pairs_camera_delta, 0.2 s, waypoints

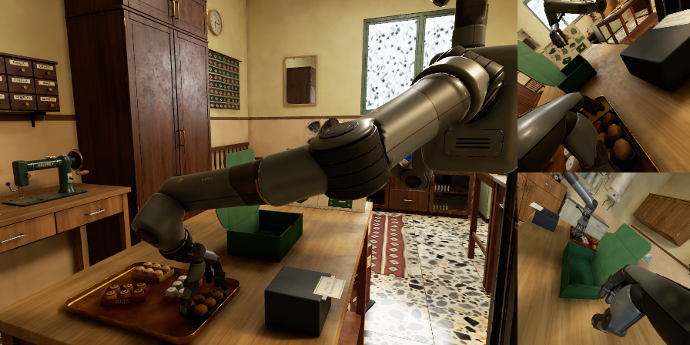R 171 37 1239, -13 99 6, -83 -7 -55, 28, tips 17 24 124, 26 69 125, 6 69 124, -15 69 121. L -117 265 705, 1 99 15, -47 14 -87, 96, tips 17 16 119, 29 -107 123, 6 -111 122, -18 -111 119. Camera 400, -1 -99 -15

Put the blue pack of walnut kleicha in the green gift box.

R: position x=+0 y=+0 z=+0 grip=+1 thumb thumb_x=+0 thumb_y=+0 thumb_z=+0 index index_x=+0 index_y=+1 index_z=+0 middle middle_x=+0 middle_y=+1 middle_z=+0 ring ring_x=+0 ring_y=+0 ring_z=+0 | L: position x=+0 y=+15 z=+2 rotation rx=-0.1 ry=+0.0 rz=+0.1 thumb thumb_x=+0 thumb_y=+0 thumb_z=+0 index index_x=+0 index_y=-3 index_z=-2 middle middle_x=+0 middle_y=+0 middle_z=+0 ring ring_x=+0 ring_y=+0 ring_z=+0
